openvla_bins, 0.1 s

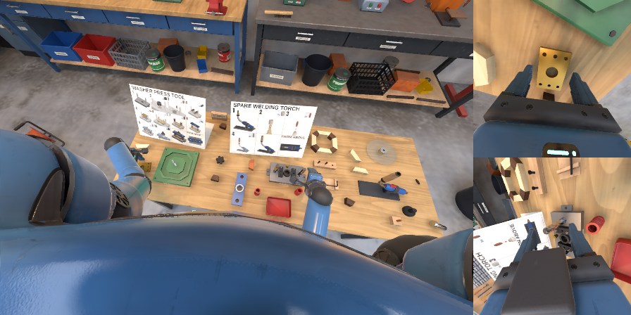R 343 92 829, 22 -21 95, -10 97 24, 65. L -531 46 967, 0 44 90, 9 90 -44, 74. Base. Camera 923, 0 -44 -90

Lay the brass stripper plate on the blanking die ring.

128 128 128 128 128 128 176 128 130 132 128 128 129 201 128 128 128
